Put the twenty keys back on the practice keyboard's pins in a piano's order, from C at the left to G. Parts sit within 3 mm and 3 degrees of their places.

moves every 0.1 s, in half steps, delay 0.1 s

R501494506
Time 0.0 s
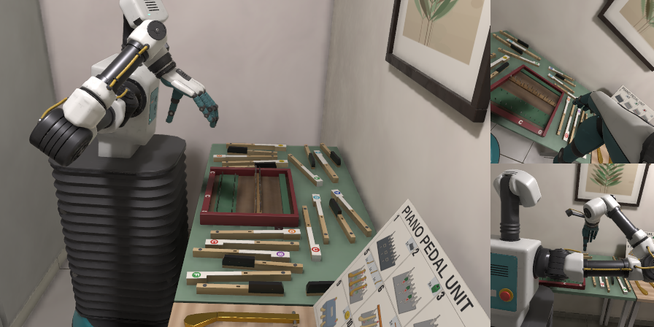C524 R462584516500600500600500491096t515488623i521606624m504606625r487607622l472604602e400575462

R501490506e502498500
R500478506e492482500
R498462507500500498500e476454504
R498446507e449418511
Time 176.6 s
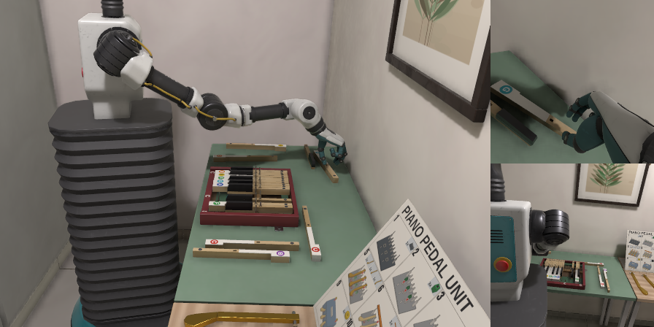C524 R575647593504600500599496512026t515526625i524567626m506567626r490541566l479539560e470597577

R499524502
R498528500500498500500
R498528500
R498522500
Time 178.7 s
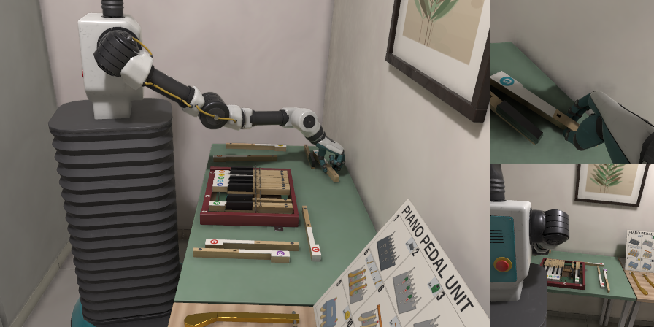C524 R575654593504600500599496513014t515532624i524561626m506561626r490541561l479540555e471596576

R497426503l500500498
R496430501
R498448500500500502500r500501498l500501498
hold
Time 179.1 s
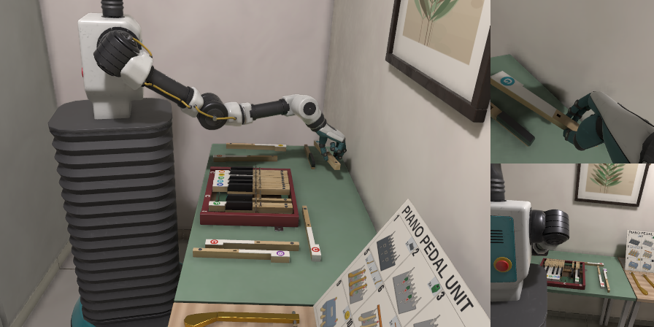C524 R575642593504600500599496513014t515532624i524561626m506561626r490540559l479540553e470597577

hold
Rr500501499l500501499
hold
R496492501
R493480496500498498500t502515495m500493497r500501499
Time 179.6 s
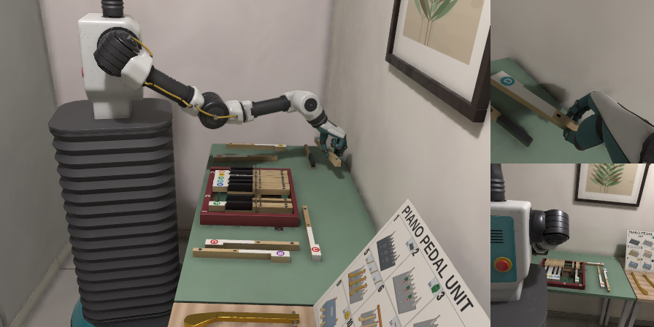C524 R575640594503600501599497513014t515532624i524561626m506561626r490542557l478542551e471596577

R486468485500492500500
R467460461500480500500
R449460435500468500500
R430474408498454500500
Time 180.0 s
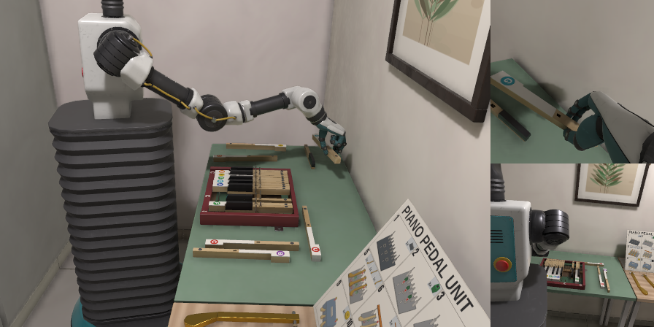C524 R573636591503600501598497519014t515532624i524561626m507561626r490543556l478542551e469599575

R418486395498446500500
R414496386498442500500
R412496386498442500500
R412496386498440500500
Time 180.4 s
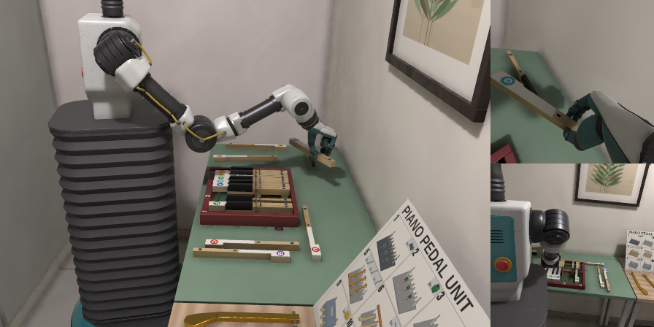C524 R559633572504600501587496549014t515532624i524561626m507561626r490543556l478542551e462611558

R410496387498440500500
R412498386499440502500
R411498384499440502500
R411498384499442502500
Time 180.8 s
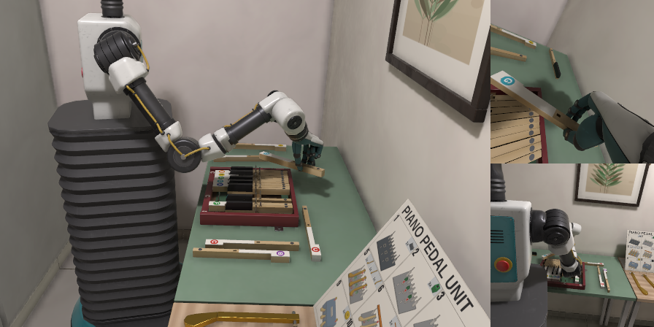C524 R542633550504600500562497578014t515532624i524561626m507561626r490543556l478542551e454614528

R411496384500442500500
R412496386500442500500
R418498393500446500500
R430510410500454502500
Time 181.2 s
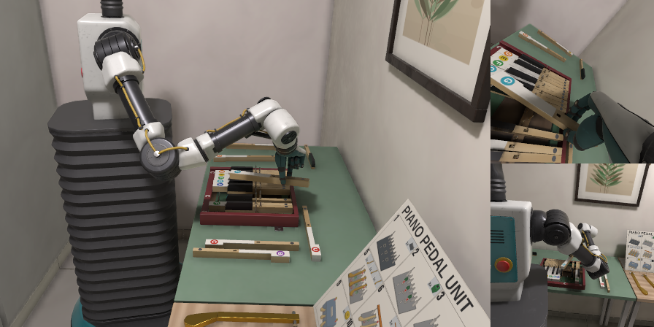C524 R526633528504600501528498596014t515532624i524561626m507561626r490543556l478542551e443603498

R448520431500466502500
R469526460500480502500
R485522481
R495512497500498500500
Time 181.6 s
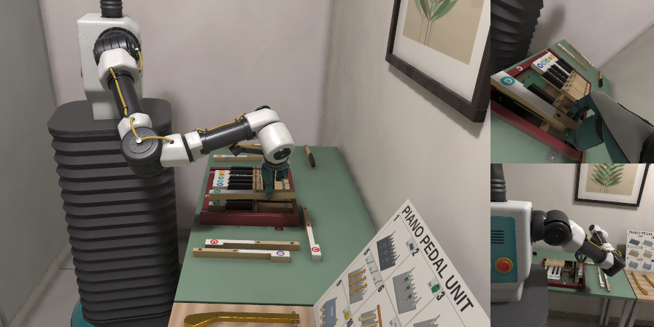C524 R515637514503600502504498600014t515532624i524561626m507561626r490543556l478542551e437594487

R498504500
hold
R498496500498500500500
hold
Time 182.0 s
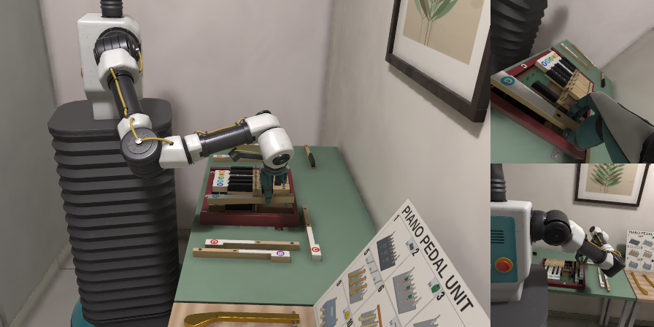C524 R515639513503600502503498600014t515532624i524561626m507561626r490543556l478542551e437594487

hold
hold
R500502502
R500508502
R499512502
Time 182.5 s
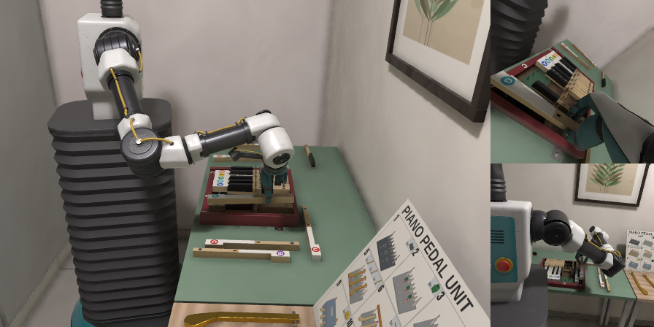C524 R515639513503600501503499600014t515532624i524561626m507561626r490543556l478542551e437595487

R499510502
R498508500500500498500
R498506500501500496500
R496506501500500494500
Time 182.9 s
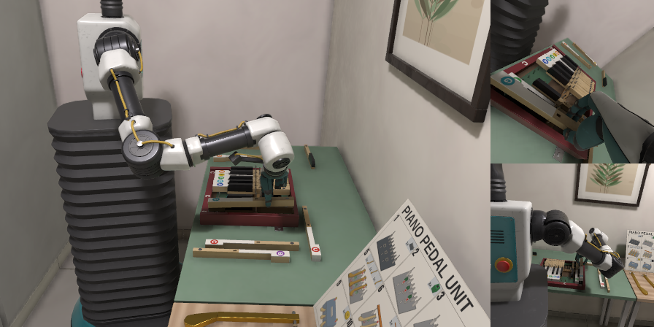C524 R515642513503600501503499600014t515532624i524561626m507561626r490543556l478542551e437596488

R494506501500500492500
hold
R496500501
R499500502499500496500
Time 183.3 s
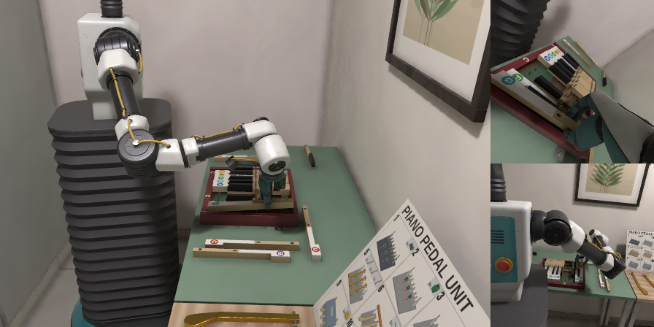C524 R514644513508600501503498600014t516532624i524561626m507561626r490543556l478542551e434595487

R498504500499500494500
hold
hold
R499496502
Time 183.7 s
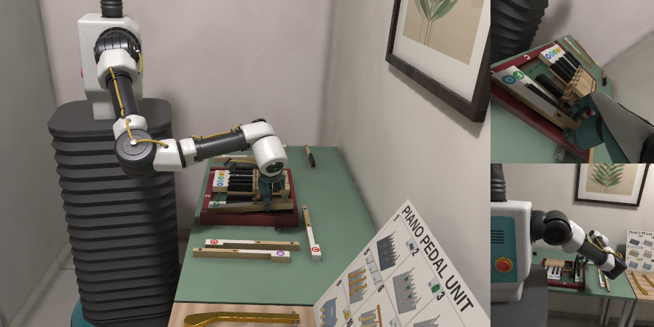C524 R514645513510599501503499600014t516532624i524561626m507561626r490543556l478542551e433595486

hold
hold
hold
Rt501511497i498494498m499495498
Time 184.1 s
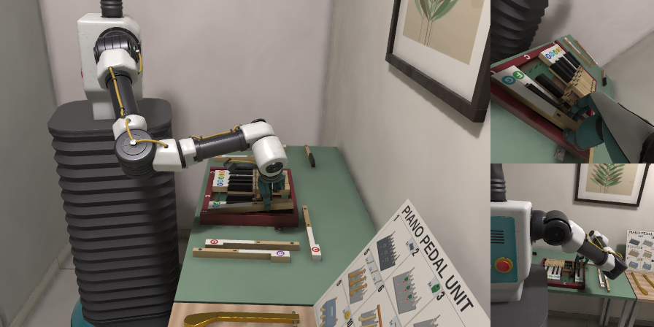C524 R514645513510599501503499600014t516532624i524561626m507561626r490543556l478542551e433595486

Rt500504499i499498499m500498499
Rt500499500i500501500m500501500
Rt500497500i501503500m500503500
Rt500496500i501504500m500504500
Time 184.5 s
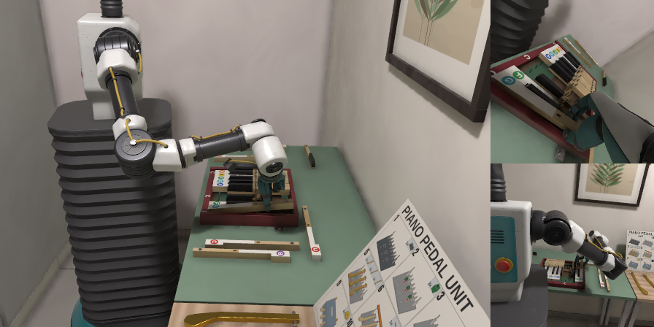C524 R514645513510599501503499600017t515530624i524562626m506562626r490543556l478542551e433595486

Ri500503500
Rt500499500i500503500r500498502l500499501
Ri499501500r500498506l500499503
Rr500500505
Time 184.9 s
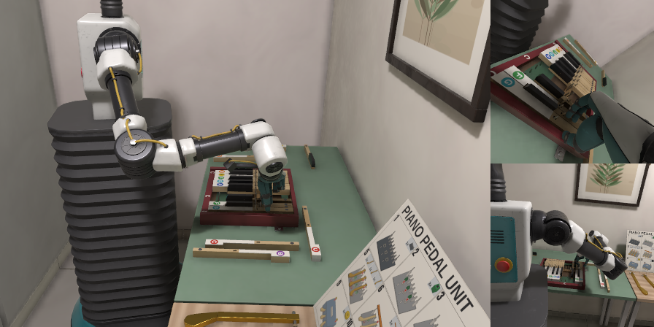C524 R514644513510599501503499600024t515527624i524566626m506566626r490542556l478541551e433595486

Rr500500503l501499505
Ri500499500r500500502l501499504
R499484502r500500502l500500503
R498468500t500501500i500498500m500499500r500499504l500499503
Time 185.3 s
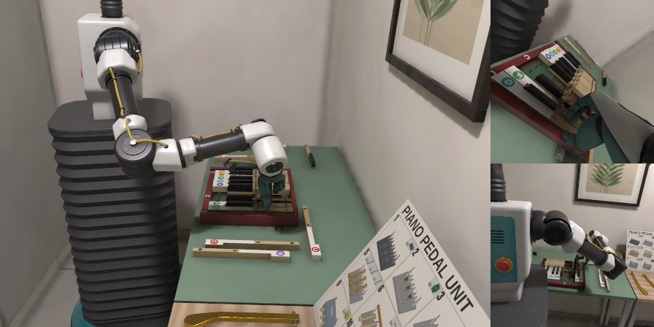C524 R514644513510599501503499600024t515528624i524566626m506566626r490541562l479540557e433595486

R498454492t500502500r500500502l500500502
R499454478500500502500r500500502
R501466446503500505500r500500501l501500501
R503484415504500507500
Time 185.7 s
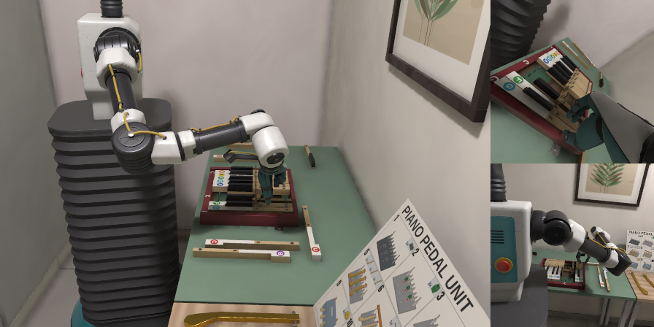C524 R514637510510600501502499600021t515529624i524564626m506565626r490541565l478540559e433590482

R505502387502502510500
R505516381502500510500t500499500i500501500m500501500
R503536396502500510500
R499550422502500508500
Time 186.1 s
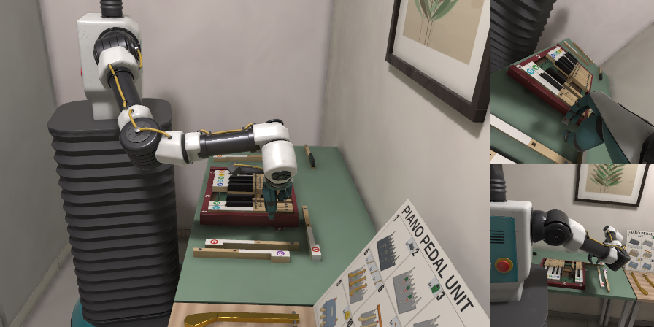C524 R516638489504600504503496600021t515529624i524565626m506565626r490540566l479539560e439587483

R498548457500500506500
R498532482
R498514499
hold
